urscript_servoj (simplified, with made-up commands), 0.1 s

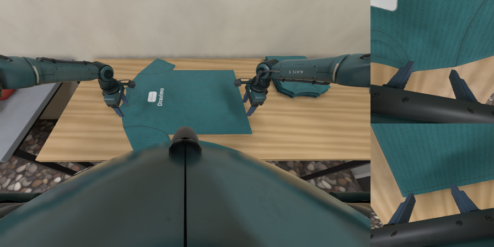R joints 87 37 -123 68 -78 58 -62, 536 -299 885, -1 0 -100, 100 1 -1, 74. L joints 86 37 -123 67 102 -56 -63, 538 305 876, 0 0 -100, -100 0 0, 74. Torso joints 503. Base. Head 0 57. Camera 99 0 1417, 54 0 -84, 0 -100 0
right: servoj([1.5148, 0.6479, -2.1416, 1.1924, -1.3594, 1.0070, -1.0838])
right: rq_move(84)
left: servoj([1.4979, 0.6491, -2.1512, 1.1713, 1.7848, -0.9746, -1.0966])
left: rq_move(83)
set_torso([0.503])
set_base([0.000, 0.000, 0.0000])
set_head([0.0003, 1.0006])

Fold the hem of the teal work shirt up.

right: servoj([1.4507, 0.6263, -2.1374, 1.1346, -1.3661, 0.9600, -1.1037])
left: servoj([1.4547, 0.6274, -2.1463, 1.1328, 1.7730, -0.9504, -1.0982])
left: rq_move(90)
set_head([0.0010, 0.9982])
